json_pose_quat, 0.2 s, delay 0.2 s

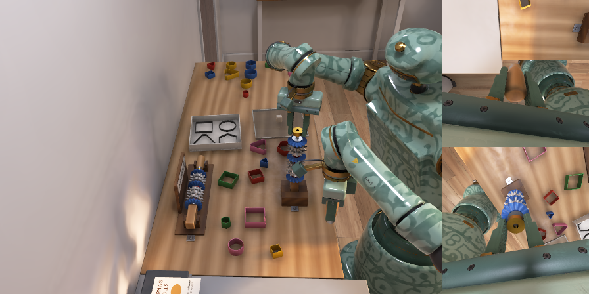R 447 -55 265, 1 1 -100, 85 -53 0, 29. L 456 198 203, 0 -1 -100, -49 -87 1, 27. Base. Camera 818 816 937, -13 -78 -61, -97 22 -6
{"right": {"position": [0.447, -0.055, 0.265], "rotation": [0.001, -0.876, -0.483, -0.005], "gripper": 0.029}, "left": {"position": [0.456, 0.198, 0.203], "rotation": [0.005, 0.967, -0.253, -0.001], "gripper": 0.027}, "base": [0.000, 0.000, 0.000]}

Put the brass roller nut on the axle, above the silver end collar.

{"right": {"position": [0.447, -0.055, 0.256], "gripper": 0.000}, "left": {"gripper": 0.000}}
